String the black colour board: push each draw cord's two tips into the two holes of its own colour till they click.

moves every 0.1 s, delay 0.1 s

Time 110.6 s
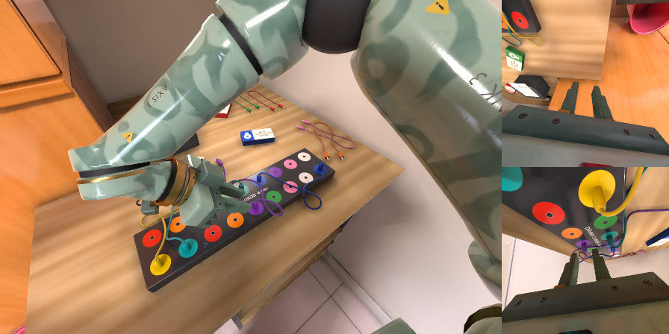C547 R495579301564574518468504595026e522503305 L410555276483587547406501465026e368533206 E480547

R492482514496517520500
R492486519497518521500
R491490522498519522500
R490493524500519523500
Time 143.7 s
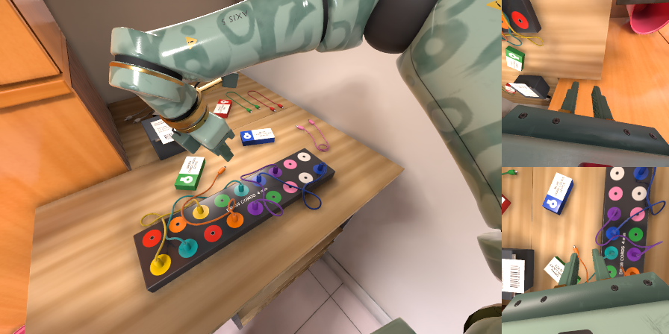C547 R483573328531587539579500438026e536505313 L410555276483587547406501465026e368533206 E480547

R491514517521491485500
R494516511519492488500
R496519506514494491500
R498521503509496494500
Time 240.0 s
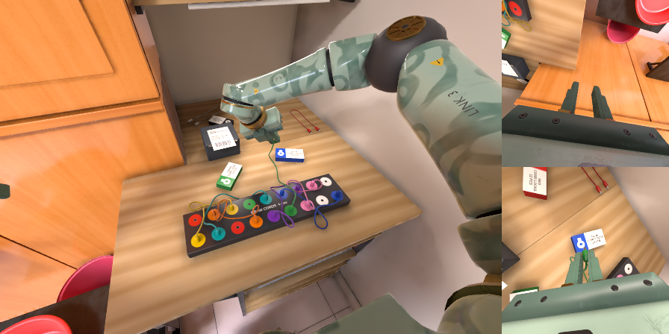C547 R516598365547583529588452495011e552522325 L405557289482587547406500465026e367532213 E480547

R484500463474482497500
R484500463475481498500
R484501463475480499500
R484501463475481500500
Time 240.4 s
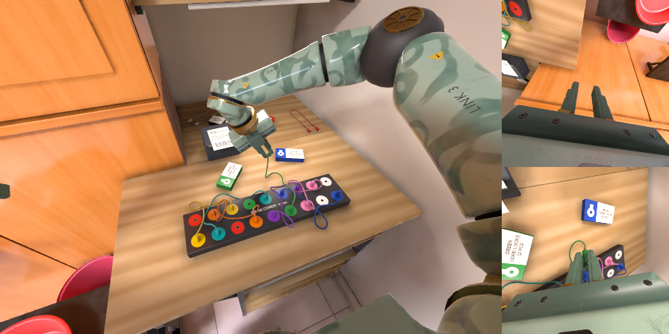C547 R510598349545588510581454536011e548520324 L405557289482587547406500465026e367532213 E480547

R484502464474481500500
R485503465475481501500
R485504466476481502500
R486506467478483502500
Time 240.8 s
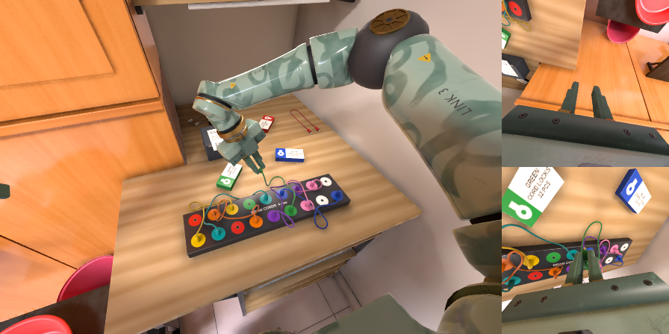C547 R503599334545589491566475571011e543522324 L405557289482587547406500465026e367532213 E480547

R487508470480486502500
R490512476485490501500
R492516482489494501500
R496517490494497500500
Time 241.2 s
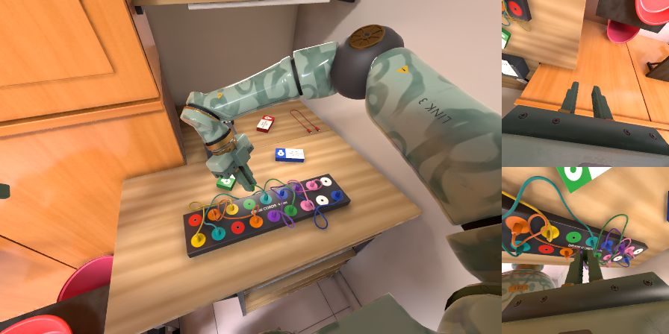C547 R498603323546585476551497586011e538527323 L405557289482587547406500465026e367532213 E480547

R499515497
R501508500500500500500
hold
R500500500
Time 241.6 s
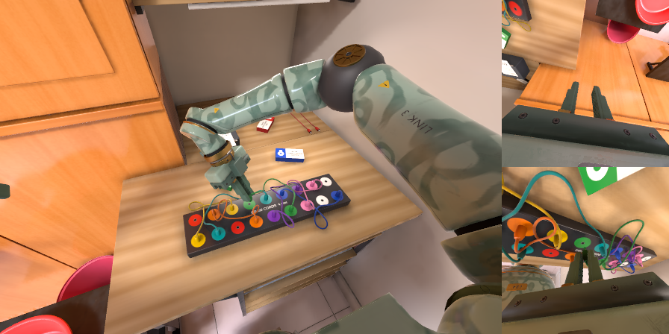C547 R497608321547584473550500587011e537530324 L405557289482587547406500465026e367532213 E480547

hold
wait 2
R499502499498500500500
R498504499497500500500
R498505499
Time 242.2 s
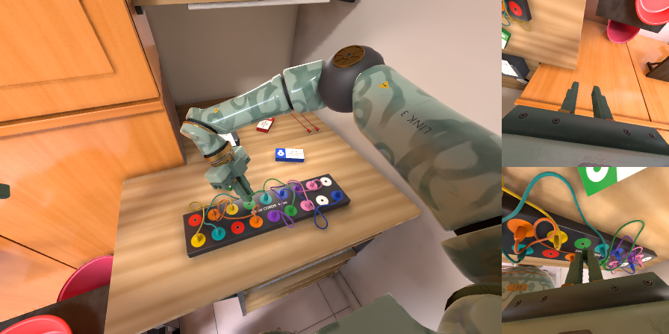C547 R497609321546584472550502587011e536532324 L405557289482587547406500465026e367532213 E480547

R500504499
R500503499
R500503500
R501505500500500501500
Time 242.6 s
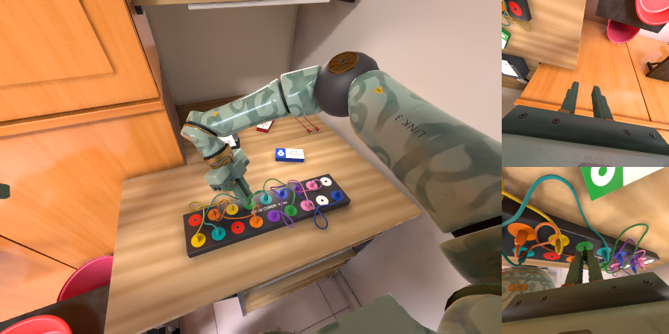C547 R497610321547584471550502587011e535533323 L405557289482587547406500465026e367532213 E480547

R501506500
R501507500
R501509500
R501510500
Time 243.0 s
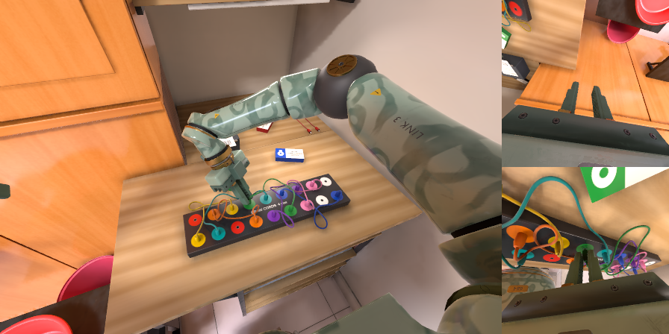C547 R497612321546584471550503587011e535534324 L405557289482586547406500465026e367533214 E480547

R501511500
hold
hold
R501504499
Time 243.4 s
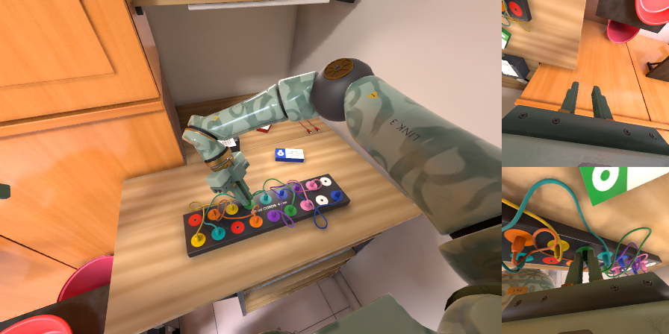C547 R497613321547584471550502587011e535535324 L405557289482586547406500465026e367533214 E480547

R500502500
R500500500
R500498500
hold
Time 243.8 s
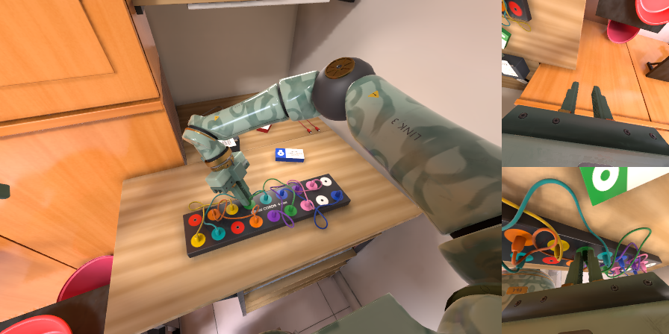C547 R497613321546584471550503587011e536534324 L405557289482587547406500465026e367532213 E480547

hold
hold
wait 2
R499498500500500499511
hold
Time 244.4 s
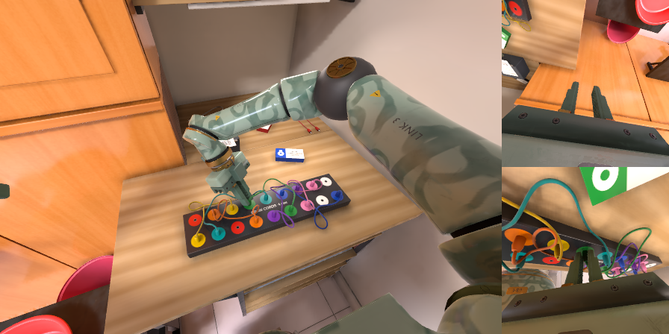C547 R497613321546584471550503587015e535534324 L405557289482587547406500465026e367532213 E480547

hold
hold
R498493502500499500511
R493482506500497500500
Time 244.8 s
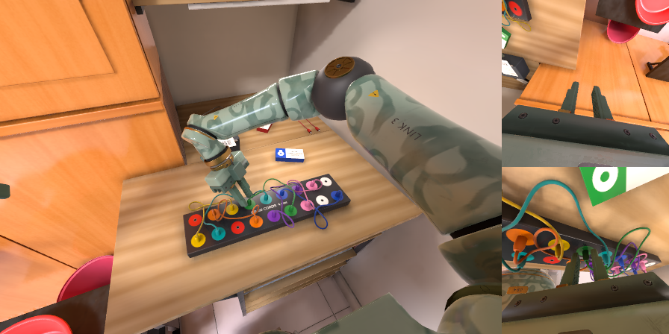C547 R496611321546584471549503587033e535533323 L405557289482587547406500465026e367532213 E480547

R494473512500493500500
R502469518500488500500
R514473527500482499500
R525482537500476499500
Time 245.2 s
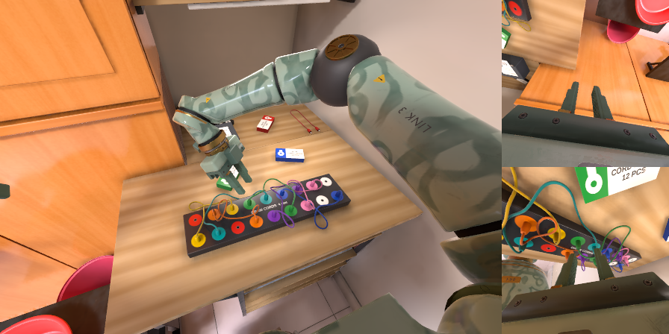C547 R497600329551584480534503594033e533524321 L405557289482587547406500465026e367532213 E480547

R532491542500472499500
R536495547501470498500
R536497547501470498500e524493504
R536498548501470499500e532498506
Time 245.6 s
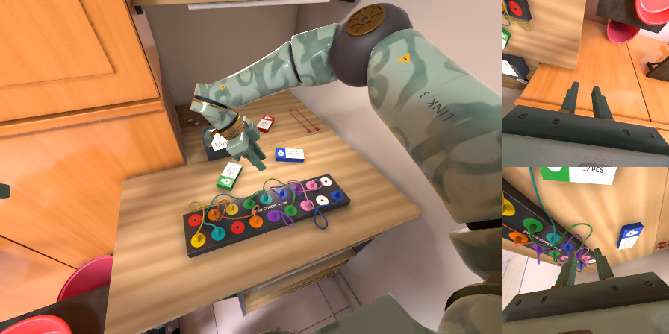C547 R511598349555583503492502600033e540519322 L405557289482587547406500465026e367532213 E480547

R536499547500470499500e536501506
R536499547500470499500e539501504
R536499547501470499500e543505503
R536499547501470499500e546508501
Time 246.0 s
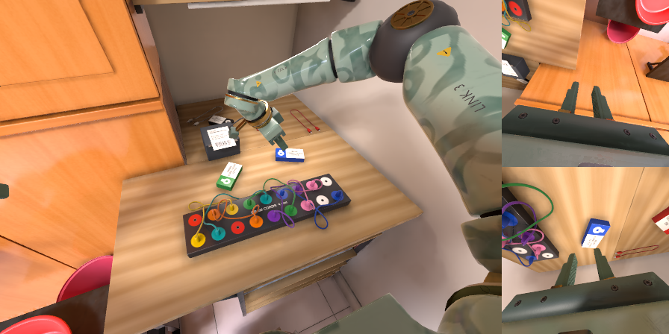C547 R526597369549583526451502587033e557520324 L405557288482587547406500465026e367532213 E480547

R537500547501470499500
R537501548501470500500
R536500548501470500500
R537501548501470500500
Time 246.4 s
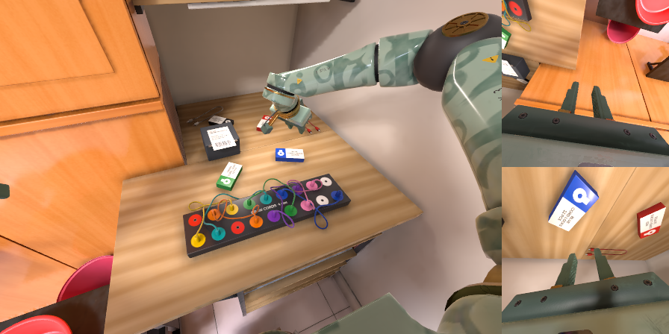C547 R541598390533583545418501558033e575523323 L405557288482587547406500465026e367532213 E480547

R535504546501470500500e538522492
R533508543501472500500e530527494
R530513538501476500500e518524496
R525518532501480500500
